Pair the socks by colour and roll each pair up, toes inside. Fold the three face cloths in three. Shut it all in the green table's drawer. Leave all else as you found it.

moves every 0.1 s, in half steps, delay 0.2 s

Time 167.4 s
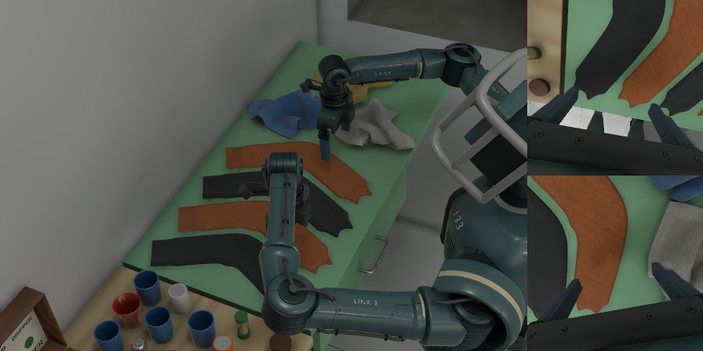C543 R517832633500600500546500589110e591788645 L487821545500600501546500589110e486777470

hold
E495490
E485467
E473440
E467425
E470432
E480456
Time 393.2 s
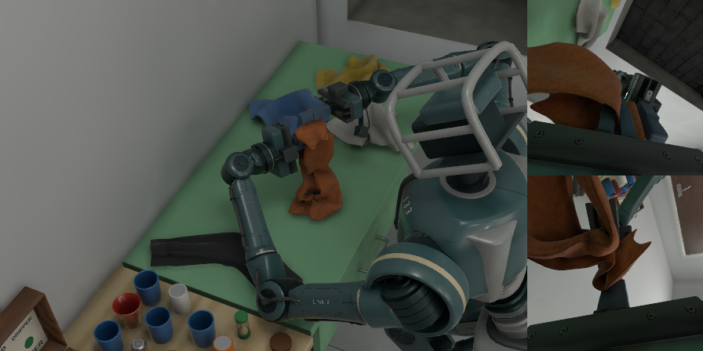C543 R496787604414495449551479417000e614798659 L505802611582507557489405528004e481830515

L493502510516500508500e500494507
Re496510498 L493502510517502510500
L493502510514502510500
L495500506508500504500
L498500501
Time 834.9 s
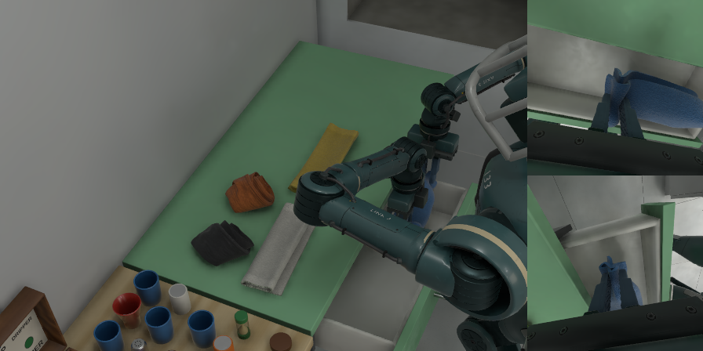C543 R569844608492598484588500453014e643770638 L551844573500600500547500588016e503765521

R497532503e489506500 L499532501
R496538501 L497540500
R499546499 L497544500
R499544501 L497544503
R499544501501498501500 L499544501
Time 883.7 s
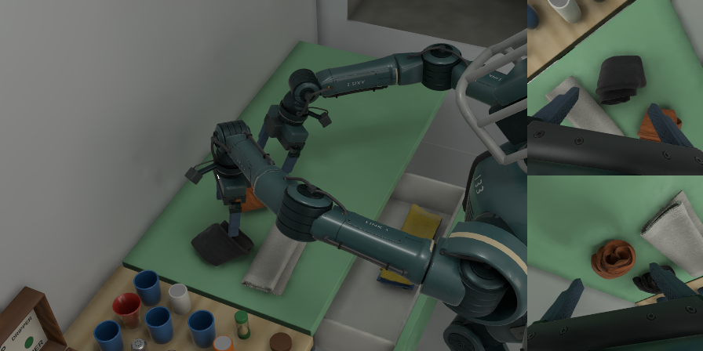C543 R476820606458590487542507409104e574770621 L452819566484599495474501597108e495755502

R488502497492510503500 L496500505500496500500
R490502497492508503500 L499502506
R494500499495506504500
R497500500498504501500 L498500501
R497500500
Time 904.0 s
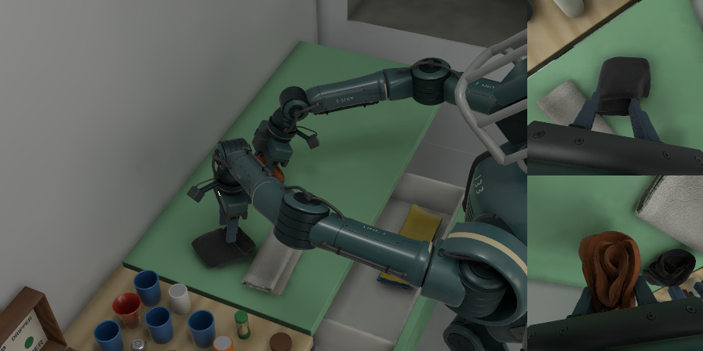C543 R468827602452587486529501404044e569774615 L452828563483598495470500596046e494757500

R508494501 L505494496
L504498499
hold
R500500500 L500500500
hold
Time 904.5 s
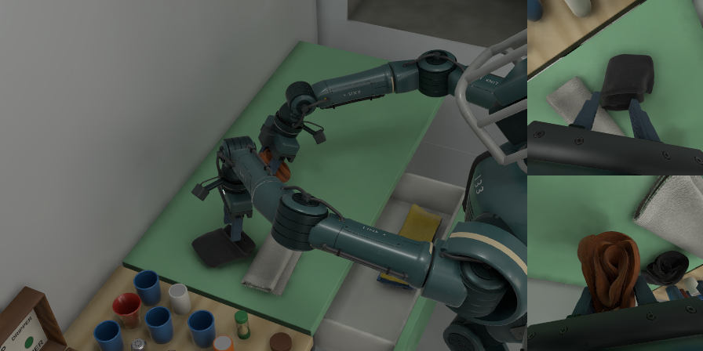C543 R471825603452587486529500404044e572773619 L455825561483598495470500596046e493755497

hold
hold
hold
hold
hold
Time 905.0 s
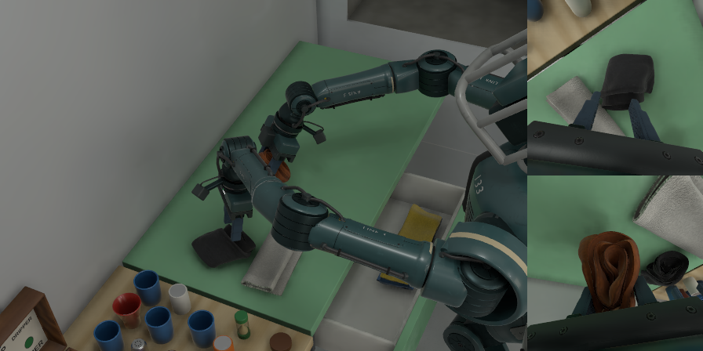C543 R471825603452587486529500404044e572773619 L455825561483598495470500596046e493755497

hold
hold
hold
hold
hold
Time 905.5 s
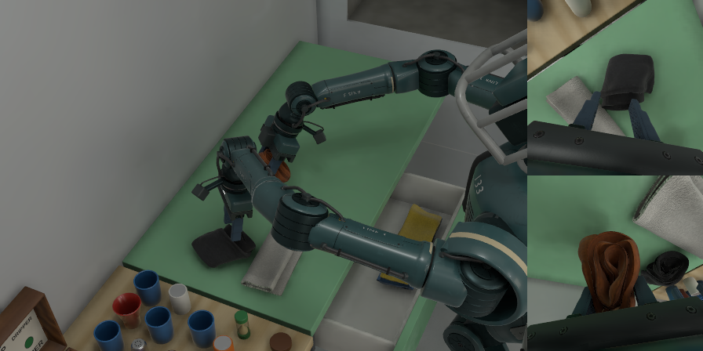C543 R471825603452587486529500404044e572773619 L455825561483598495470500596046e493755497

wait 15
R500500500500500500497 L500500500500500500540
L498500504500500500540
R500500500500500500497 L495500506500500500540
L493498510500500500540
R500500500500500500497 L491496512500500500540
L490496513500500500538
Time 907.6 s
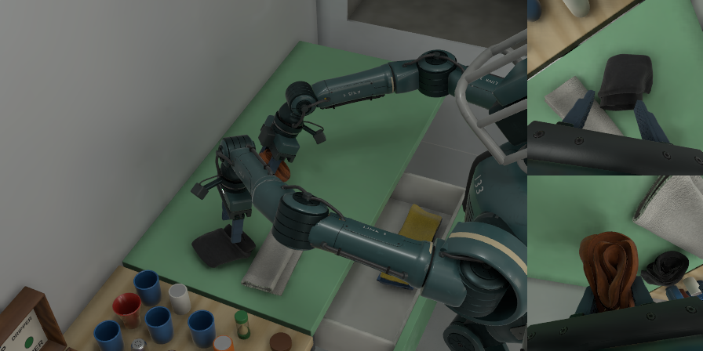C543 R471825603452587486529500404038e572773619 L454825562484598495470500596067e493755498

R500500500500500500497 L491498514
L491498514
R500500500500500500497 L490498513
L491498512
R500500500500500500497 L493498508
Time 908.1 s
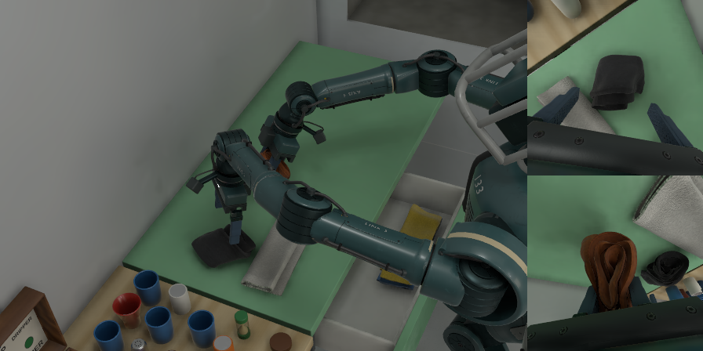C543 R471825603452587486529500404030e572773619 L451824566484599495470500595110e495758503

hold
R500500500500500500497 L498500501
hold
R500500500500500500497
hold
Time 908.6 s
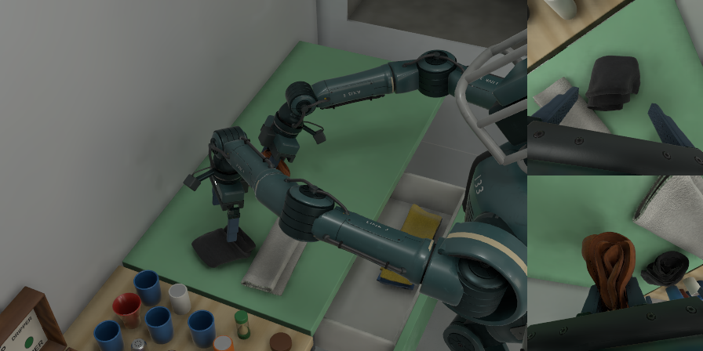C543 R471825603452587486529500404027e572773619 L450824567484599495470500595110e496759506

R500498500500500500497
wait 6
L499504498
L499510498
L497520500
L494526499
L494530499
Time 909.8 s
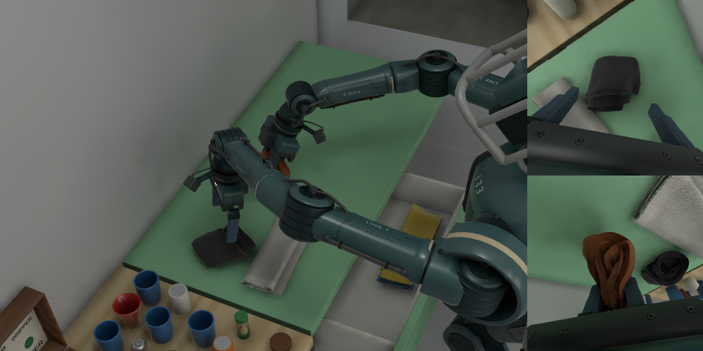C543 R471825603452587486529500404024e572773619 L450825567484598495470500596110e496760506

L496532498
L496532498
L494532499
L494532499e504514509
L494532499
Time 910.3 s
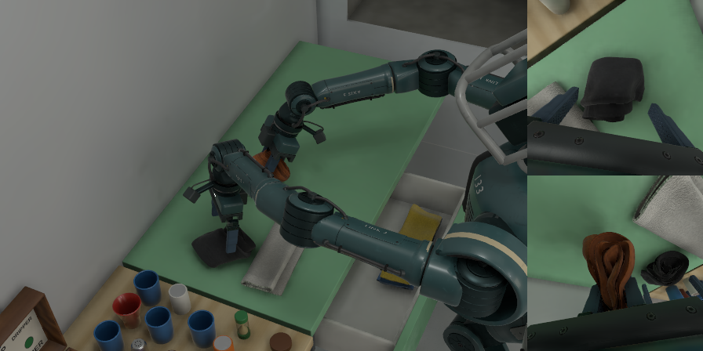C543 R471825603452587486529500404024e572773619 L448833567484599495470500595110e496765507

L496532498
L496530498
L497522500
L497512500
hold
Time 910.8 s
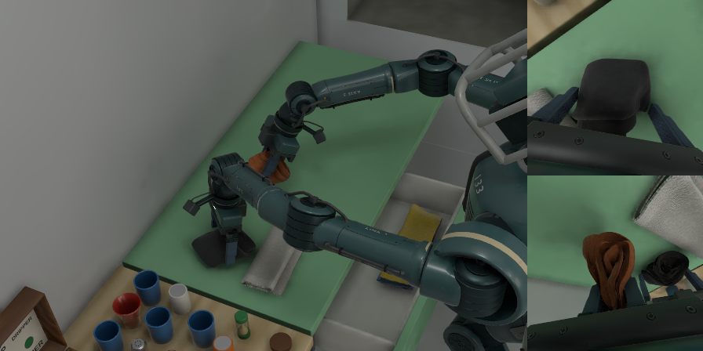C543 R471825603452587486529500404024e572772619 L447842566484598494470500595110e497770509

L500502500
hold
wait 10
L500500500500500500495
L500500497
L502500496
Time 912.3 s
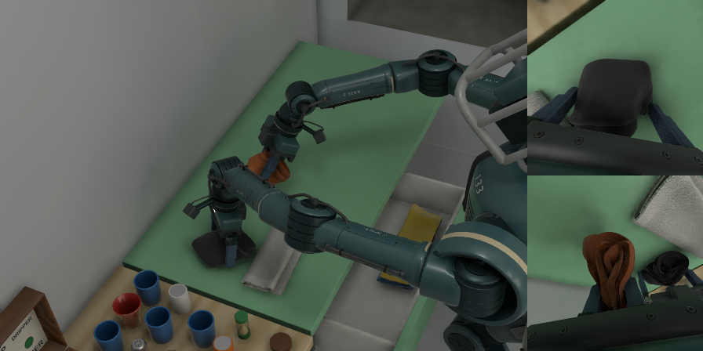C543 R471825603452587486529500404024e572772619 L447844566484598495470500595110e498771510

L502500496500500500495
L505500496
L504500495500500500495
hold
L500500497500500500495
